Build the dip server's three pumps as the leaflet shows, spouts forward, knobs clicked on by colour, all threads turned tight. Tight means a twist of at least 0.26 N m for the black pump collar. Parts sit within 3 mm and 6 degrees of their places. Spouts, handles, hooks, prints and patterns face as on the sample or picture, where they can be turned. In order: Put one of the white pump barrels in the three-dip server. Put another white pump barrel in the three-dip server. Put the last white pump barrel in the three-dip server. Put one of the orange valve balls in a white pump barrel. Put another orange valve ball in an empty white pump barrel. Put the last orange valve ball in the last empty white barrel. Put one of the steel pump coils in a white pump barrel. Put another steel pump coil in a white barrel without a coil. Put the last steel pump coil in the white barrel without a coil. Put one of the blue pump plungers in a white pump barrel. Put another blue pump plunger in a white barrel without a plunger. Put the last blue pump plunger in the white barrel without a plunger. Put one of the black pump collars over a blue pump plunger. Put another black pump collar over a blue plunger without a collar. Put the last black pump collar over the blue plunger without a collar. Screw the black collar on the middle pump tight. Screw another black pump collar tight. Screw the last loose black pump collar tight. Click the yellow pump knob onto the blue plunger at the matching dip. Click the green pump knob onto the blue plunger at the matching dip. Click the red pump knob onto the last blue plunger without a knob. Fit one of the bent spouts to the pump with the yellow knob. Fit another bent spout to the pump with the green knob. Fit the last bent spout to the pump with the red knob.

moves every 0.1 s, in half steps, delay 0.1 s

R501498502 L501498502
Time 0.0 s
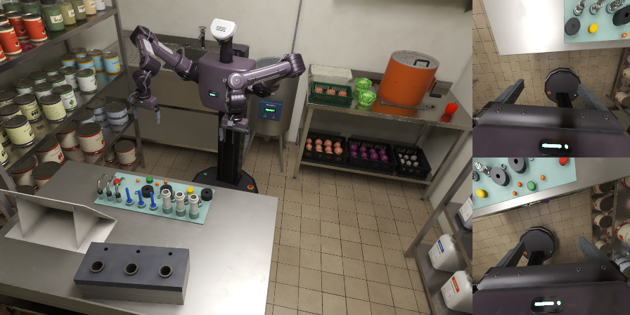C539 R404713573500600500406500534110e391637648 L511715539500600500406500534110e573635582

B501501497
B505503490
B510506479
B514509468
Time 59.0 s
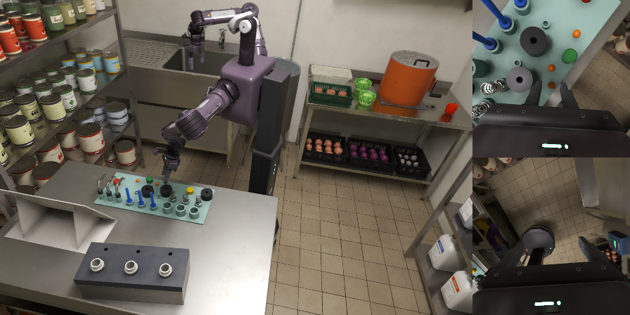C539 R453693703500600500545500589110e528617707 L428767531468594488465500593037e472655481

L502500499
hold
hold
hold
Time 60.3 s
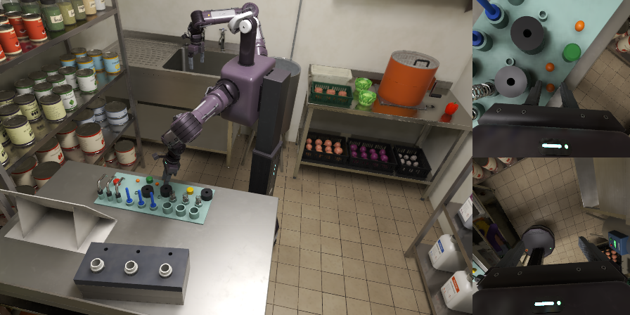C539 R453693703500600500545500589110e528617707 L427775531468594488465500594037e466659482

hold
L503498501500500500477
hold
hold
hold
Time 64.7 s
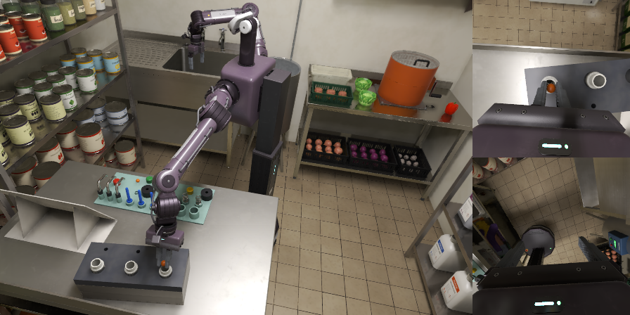C539 R453693703500600500545500589110e528617707 L455734391493594467402500522017e492644480

hold
hold
hold
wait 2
L504506499
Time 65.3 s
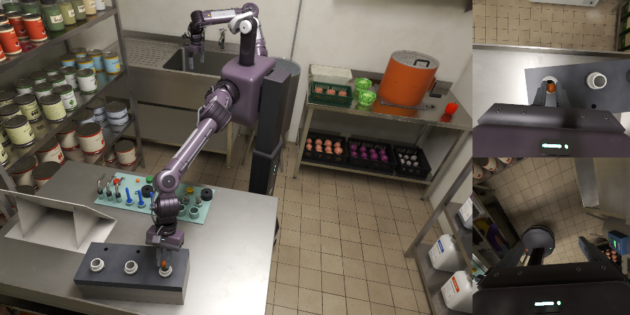C539 R453693703500600500545500589110e528617707 L455734391493594467402500522017e492644480

L506514498
L504516499
L504512501500500500516
hold
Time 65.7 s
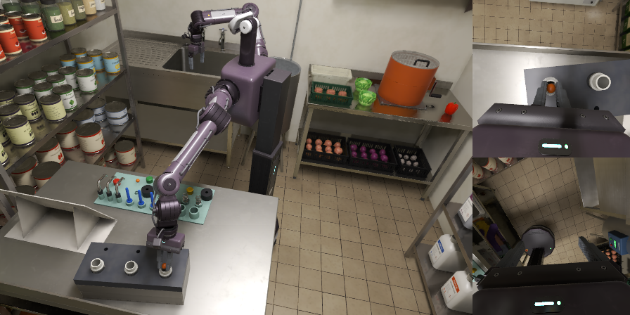C539 R453693703500600500545500589110e528617707 L455737391493594467403500522017e492646480

hold
hold
hold
hold
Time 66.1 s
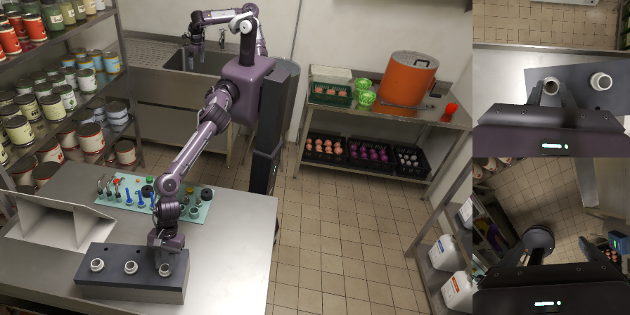C539 R453693703500600500545500589110e528617707 L455738391493594467403500522033e492646480

hold
hold
L501488504
L497478511501502502504
L490480533499508503500
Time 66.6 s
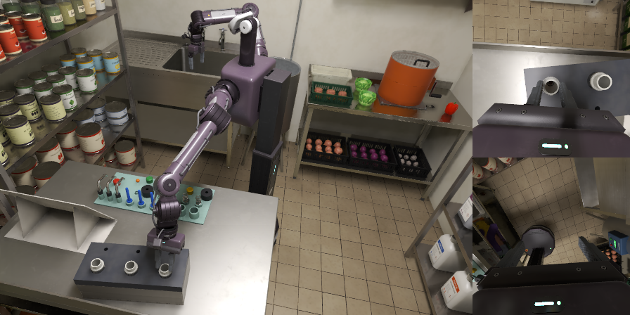C539 R453693703500600500545500589110e528617707 L455737391493594467403500522033e492646480

L477486558497514503500
L467496580497520503500e539460517
L462504595497522503500
L459510600497524505500
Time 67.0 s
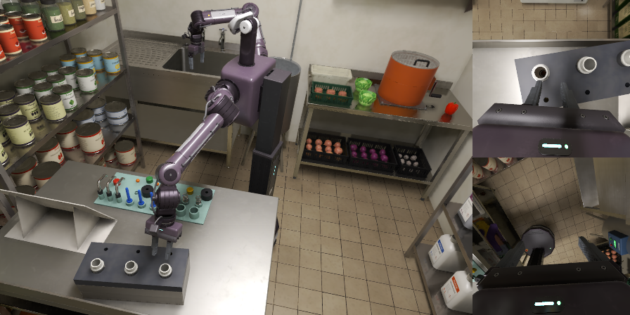C539 R453693703500600500545500589110e528617707 L450734402488593466405499532037e499638483

L457512600497524505500
L457512600497524505500
L459510600497524505500
L460510602497524505500
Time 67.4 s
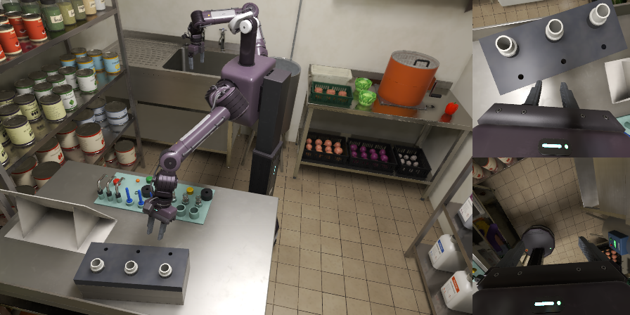C539 R453693703500600500545500589110e528617707 L440737424479592466413497548037e507634486

L459510600495524504500
L457510600495524504500
L459512600497524505500
L460512602497524505500
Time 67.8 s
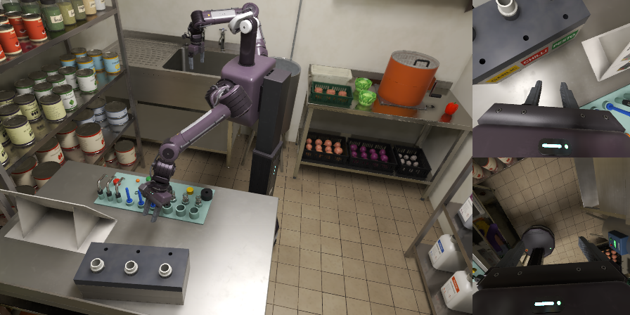C539 R453693703500600500545500589110e528617707 L430739446470590468423497564037e509632487

L460510602497524505500
L461510599497524503500
L459510600497524503500
L460512602497524505500
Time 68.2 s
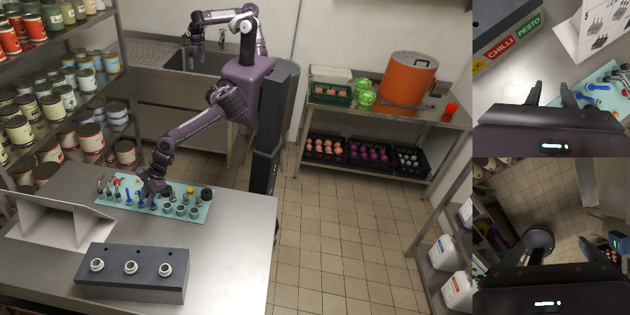C539 R453693703500600500545500589110e528617707 L420742468461588472436496577037e506634486

L460510602497524505500
L460510602496524506500
L460510602496524506500
L460510602497524503500
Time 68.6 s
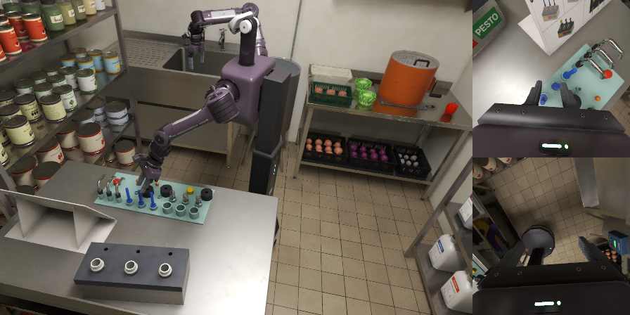C539 R453693703500600500545500589110e528617707 L409745494453585478454497588037e494639482

L461512599497522503500
L461518599497522505500
L463524599497524505500
L466538589497522503500
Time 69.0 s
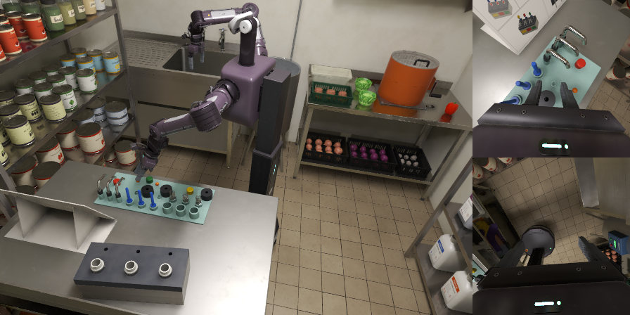C539 R453693703500600500545500589110e528617707 L400748513448584484468498595037e482646480

L472554576497518503500
L481562552497512503500
L490560528499506503500
L499544511
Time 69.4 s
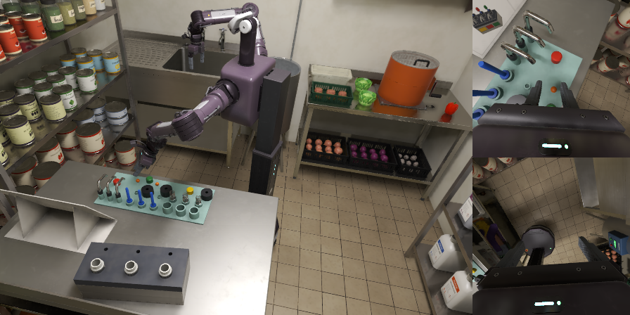C539 R453693703500600500545500589110e528617707 L393760529444582489481500598037e466658482

L503526503
L504512501
hold
hold
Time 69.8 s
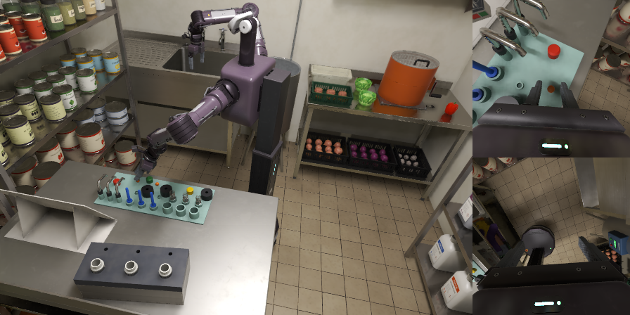C539 R453693703500600500545500589110e528617707 L393767531444582490482500598037e462661484

hold
L500498500
hold
L503498501
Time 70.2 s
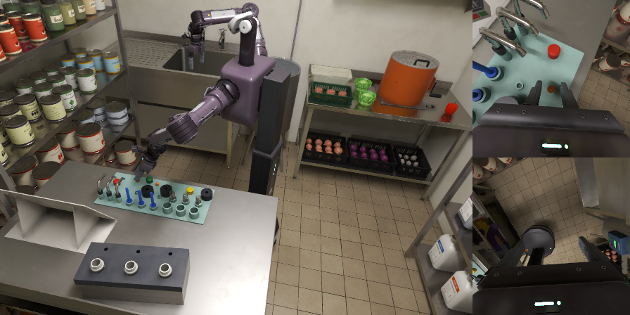C539 R453693703500600500545500589110e528617707 L393767531444582490482500598037e462661484

hold
L503500501
L503508501500502500500
L503516501
L503524501
L503526501
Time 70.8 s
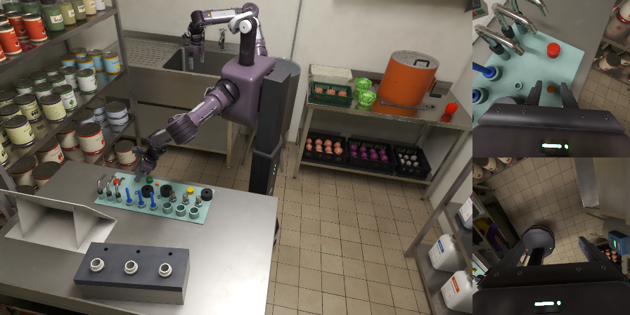C539 R453693703500600500545500589110e528617707 L393769531444582490483500598037e462662484

L503520501
L503514501
L503508501499500503500
hold
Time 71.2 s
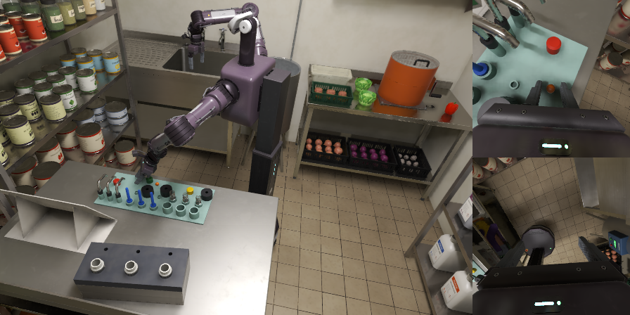C539 R453693703500600500545500589110e528617707 L393774531444582490482500598037e459665485

hold
L502496499500500500477
hold
hold
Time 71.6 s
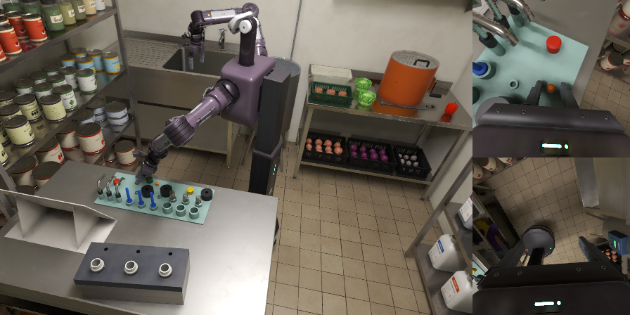C539 R453693703500600500545500589110e528617707 L393775531443582490483500598037e459665485

L503498501
hold
hold
hold
L503498501500500500495
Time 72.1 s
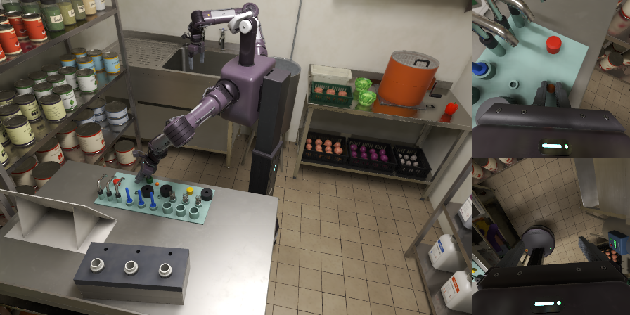C539 R453693703500600500545500589110e528617707 L393774531443582490482500598017e459665485

hold
hold
hold
L502498499
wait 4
L502498499
hold
hold
L502484499
L503466497
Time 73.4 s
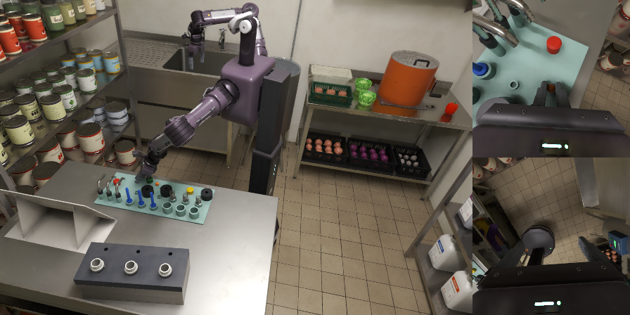C539 R453693703500600500545500589110e528617707 L393774531444582490483500598017e459665485

L504440488
L508420474500498500500
L513420451500494500500
L519430429500490500500
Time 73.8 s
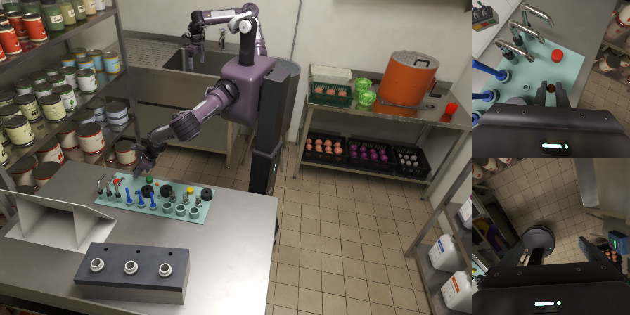C539 R453693703500600500545500589110e528617707 L394760527444582489481500598017e466657482

L520442413500490500500e575444492
L521456405500490500500e573452497
L522468400500488500500
L521474398500488500500
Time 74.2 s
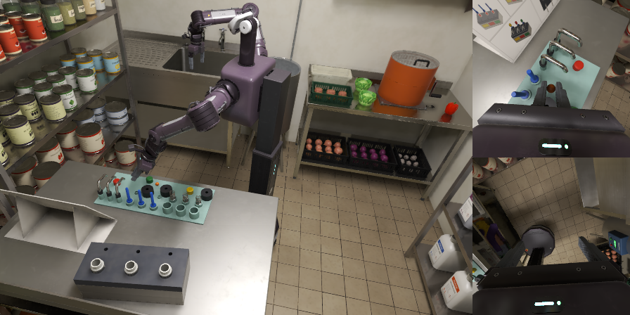C539 R453693703500600500545500589110e528617707 L398749507445582485473500596017e482645481

L519478397500488500500
L516478396500488500500
L514480394500488500500
L509480394498490501500
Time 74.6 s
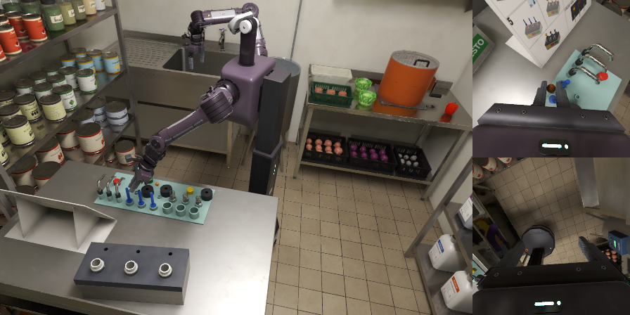C539 R453693703500600500545500589110e528617707 L402744484446582480465500594017e493637483

L507480394498490501500
L504480396500490500500
L502482396500490500500
L497480396499488503500
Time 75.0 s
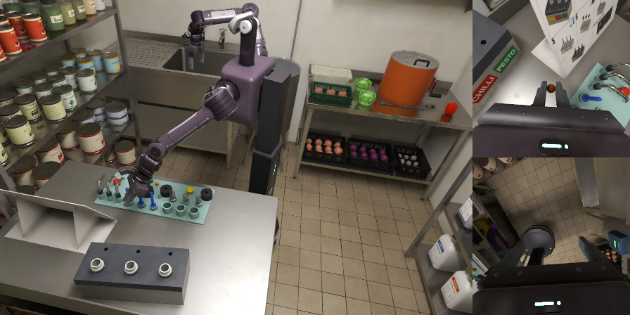C539 R453693703500600500545500589110e528617707 L403740460448582476458500591017e497635484

L495480396500490500500
L493482397500490500500
L491482396498490501500
L491482396498490501500
